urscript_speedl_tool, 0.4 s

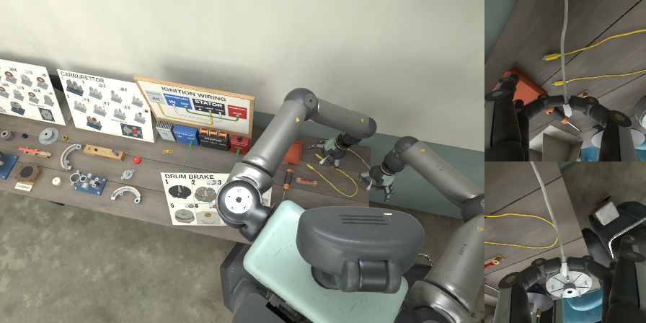R 549 1101 338, -4 99 -15, 86 -4 -51, 6, tips 0 -14 128, 23 89 140, 0 9 130, -23 81 144. L 371 1109 466, -17 98 -2, 51 7 -86, 5, tips 0 14 129, 23 -78 145, 0 -8 131, -23 -77 145. Base. Camera 1208, 0 93 38, 100 0 0

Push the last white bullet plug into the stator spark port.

speedl(in_tool([-0.005, 0.049, -0.030, 0.02, 0.01, 0.10]), a=5) # right
rq_move(255) # right
set_thumb([0.000, 0.000, 0.000]) # right
set_index([0.000, 0.000, 0.000]) # right
set_middle([0.000, 0.000, 0.000]) # right
set_ring([0.000, -0.004, 0.001]) # right
speedl(in_tool([0.103, 0.113, 0.140, 0.01, 0.01, 0.09]), a=5) # left
rq_move(255) # left
set_thumb([0.000, -0.007, -0.004]) # left
set_index([0.000, 0.000, 0.000]) # left
set_middle([0.000, 0.009, -0.008]) # left
set_ring([0.000, -0.003, 0.000]) # left
set_base([0.000, 0.000, 0.000])
